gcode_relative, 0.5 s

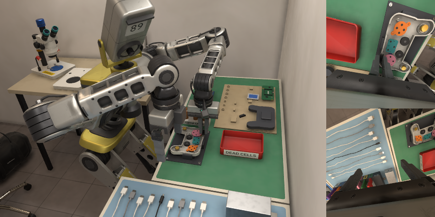R 354 -317 247, 0 0 -100, 0 100 0, 110. L 352 -2 54, 0 0 -100, -99 -11 0, 9. Base. Camera 607 -848 738, -37 75 -54, 92 39 -9

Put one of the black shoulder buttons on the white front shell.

T2 G91 G1 X0.0 Y-2.5 Z-6.9 A0.0 B0.0 C0.0 S7.3
